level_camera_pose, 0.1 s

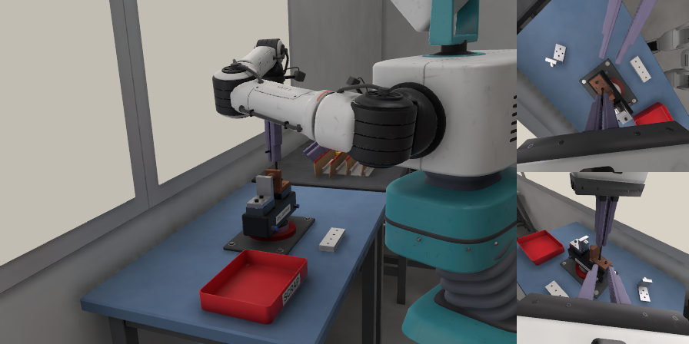R 121 305 1219, -80 57 -16, -19 0 98, 24. L 25 298 1186, 0 100 0, 61 0 -79, 4. Base. Camera 1355, -2 27 96, 100 6 0
R530576555420557484481500598024 L506574546500600500561500421004 B500500500

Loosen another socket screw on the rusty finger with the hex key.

L507575546500600500592500461000
